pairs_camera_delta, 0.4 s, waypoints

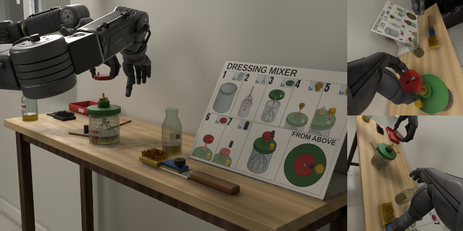R -104 -64 1178, 0 95 30, 5 -30 95, 81, tips 13 -25 94, 17 104 95, 3 104 96, -11 105 93, -24 99 76. L -213 -123 1426, -1 98 20, -95 -7 30, 46, tips 13 -9 105, 20 -67 105, 5 -67 105, -8 -36 47, -18 -35 43. Base. Camera 394, 1 -98 -21

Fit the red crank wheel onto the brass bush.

R: position x=+0 y=+0 z=+0 index index_x=+0 index_y=+0 index_z=+0 ring ring_x=+0 ring_y=+0 ring_z=+0 little little_x=+0 little_y=+1 little_z=-1 | L: position x=-1 y=+38 z=+10 rotation rx=-0.8 ry=+0.0 rz=+0.1 grip=-14 thumb thumb_x=+2 thumb_y=-34 thumb_z=-9 index index_x=-2 index_y=+19 index_z=-4 middle middle_x=+0 middle_y=+16 middle_z=-4 ring ring_x=+0 ring_y=+0 ring_z=+0 little little_x=+0 little_y=+0 little_z=+0 | base forward=+0 left=+0 turn_left=+0.0
